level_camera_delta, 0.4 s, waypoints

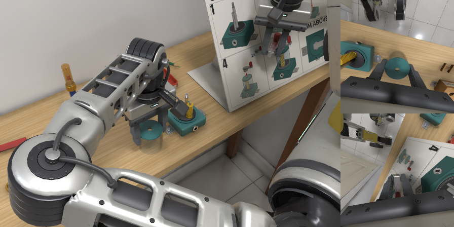R 253 465 656, 0 100 0, -96 0 28, 23. L -40 562 472, 0 100 0, -81 0 -58, 57. Base. Camera 606, 1 73 69, 100 -1 0

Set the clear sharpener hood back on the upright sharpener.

R500500500500500500477 L500486500500500500490 B500500500
